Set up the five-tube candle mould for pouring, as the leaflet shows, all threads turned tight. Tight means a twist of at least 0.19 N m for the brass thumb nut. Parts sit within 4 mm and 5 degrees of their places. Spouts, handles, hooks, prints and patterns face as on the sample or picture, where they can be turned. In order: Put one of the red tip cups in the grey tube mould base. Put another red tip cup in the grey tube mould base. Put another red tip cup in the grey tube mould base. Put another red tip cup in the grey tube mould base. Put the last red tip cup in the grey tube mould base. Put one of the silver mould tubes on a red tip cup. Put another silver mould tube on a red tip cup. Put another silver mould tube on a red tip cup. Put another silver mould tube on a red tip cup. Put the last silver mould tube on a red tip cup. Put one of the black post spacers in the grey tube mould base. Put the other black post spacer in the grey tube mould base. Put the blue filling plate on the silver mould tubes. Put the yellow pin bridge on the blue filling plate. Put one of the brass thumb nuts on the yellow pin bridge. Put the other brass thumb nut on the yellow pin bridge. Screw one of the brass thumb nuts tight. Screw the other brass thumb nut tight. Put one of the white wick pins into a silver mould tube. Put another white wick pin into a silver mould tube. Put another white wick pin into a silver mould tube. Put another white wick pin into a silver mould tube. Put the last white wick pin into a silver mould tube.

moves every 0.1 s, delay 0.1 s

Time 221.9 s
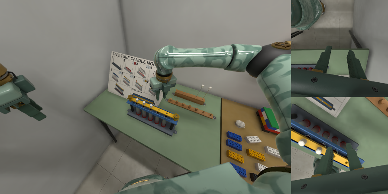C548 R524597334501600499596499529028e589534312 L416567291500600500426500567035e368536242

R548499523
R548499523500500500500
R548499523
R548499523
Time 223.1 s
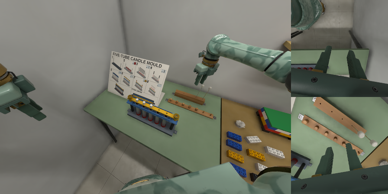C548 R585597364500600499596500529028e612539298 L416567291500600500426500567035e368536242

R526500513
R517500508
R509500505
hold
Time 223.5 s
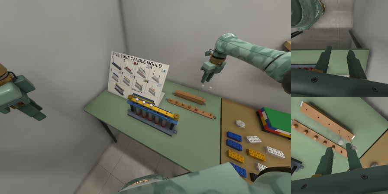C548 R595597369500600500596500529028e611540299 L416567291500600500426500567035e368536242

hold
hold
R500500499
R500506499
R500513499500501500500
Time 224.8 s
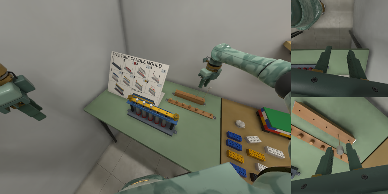C548 R596608369500600500596500528028e611545299 L416567291500600500426500567035e368536242

hold
hold
hold
R500497499
R500490499500500500497
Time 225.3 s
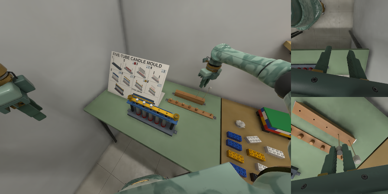C548 R595608369500600500596500528013e611545299 L416567291500600500426500567035e368536242

R500480500500500500506
R498467499
R492458495
R478463487
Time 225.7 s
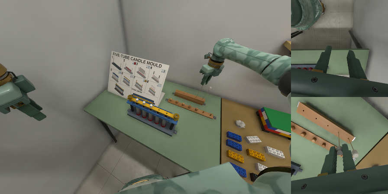C548 R595600369500600500596500528013e611542298 L416567291500600500426500567035e368536242

R465474479
R457480475
R454482473
R454483473e497486502
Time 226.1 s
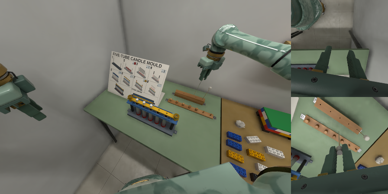C548 R580586360500600500596500528013e614535297 L416567291500600500426500567035e368536242

R454483473500500500500
R454482473
R453482473
R453482473
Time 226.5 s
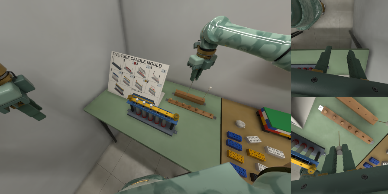C548 R562579350501600501596499528013e612530298 L416567291500600500426500567035e368535242

R453483473
R453483473500500501500
R453484473
R454485473
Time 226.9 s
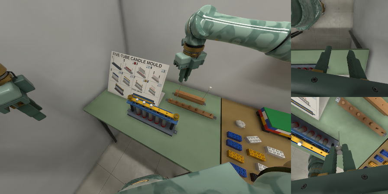C548 R540571337500600501596499529013e602521304 L416567291500600500426500567035e368535242

R455487474
R460491476
R467496480
R476499486
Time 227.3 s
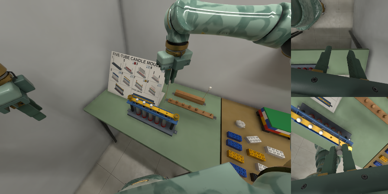C548 R524567328501600500596499529013e593516307 L416567291500600500426500567035e368535242

R485500491
R493500495
hold
hold
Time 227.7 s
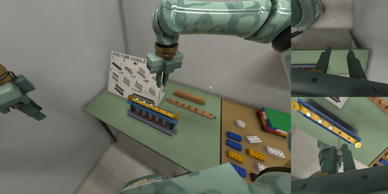C548 R517567324500600500596500529013e587514309 L416567291500600500426500567035e368535242

R500500500
hold
hold
R502505496500500499500
R503510492500500498500
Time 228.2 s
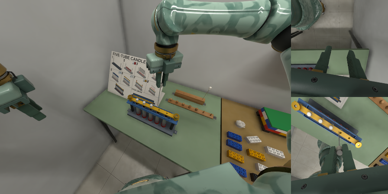C548 R517567323500600500596500529013e587514309 L416567291500600500426500567035e368535242

R503512493
R501512496
R501514498
R501518499
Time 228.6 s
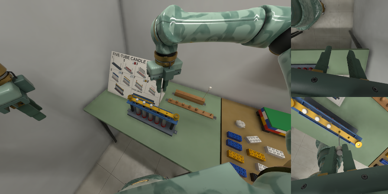C548 R517572321502600500596498529013e587516309 L416567291500600500426500567035e368535242

R500526500
R500535500e499525506
R501540500500500500500e499529506
R501541500
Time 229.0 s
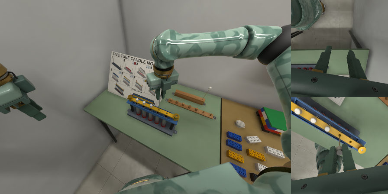C548 R517585321502600499596498529013e587523311 L416568291500600500426500567035e368536242

R501537499
R500532499
R500524500
R500518500
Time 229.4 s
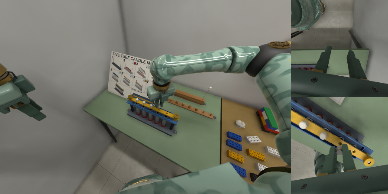C548 R518600321502600499596498528013e587534313 L416567291500600500426500567035e368535242

R500513499
R500510499
hold
R499501500
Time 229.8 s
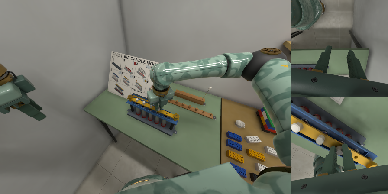C548 R518606321502600499596498528013e587538313 L416567291500600500426500567035e368536242

hold
hold
R500500500
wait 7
R500500500500500500510
R500500500500500500508
hold
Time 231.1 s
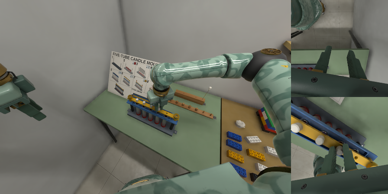C548 R518606321502600499596498528023e587538313 L416567291500600500426500567035e368535242

hold
R500497499
R500490499
R502482501
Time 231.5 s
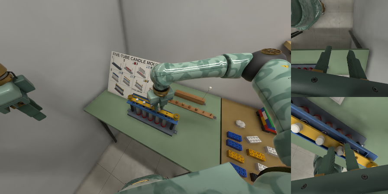C548 R518606321502600499596498528021e587538313 L416567291500600500426500567035e368535242

R513479507
R527480513500500500507
R539488518
R545495521
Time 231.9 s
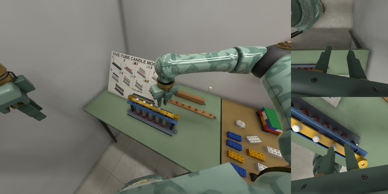C548 R524598324502600500596498528021e593533311 L416567291500600500426500567035e368536242

R548499523499500500500
R548499523
R548499522500500500500
R548499522
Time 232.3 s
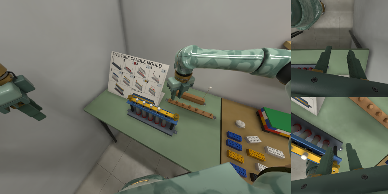C548 R543596334501600499596499528028e607535302 L416567291500600500426500567035e368536242

R548499523
R548500523500500500500
R548500522
R548500522
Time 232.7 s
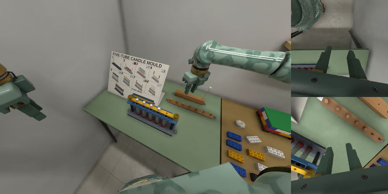C548 R564596344500600499596500529028e616537295 L416567291500600500426500567035e368536242

R547500522
R547501522500500500500
R546501522
R544501521
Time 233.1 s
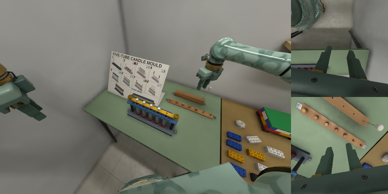C548 R588597355500600499596500529028e619538291 L416567291500600500426500567035e368536242

R538501518501500500500
R530500515
R521500511
R513501507
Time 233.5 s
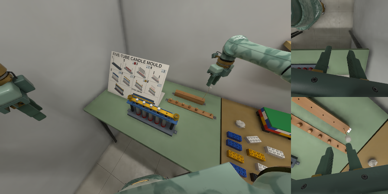C548 R603597362499600500596501529028e618540292 L416567291500600500426500567035e368536242

R506500503
hold
hold
hold
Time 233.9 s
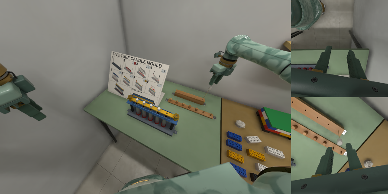C548 R605597364500600500596500529028e618540292 L416567291500600500426500567035e368536242

hold
R500501500
R500506500
R500512500
R500518500
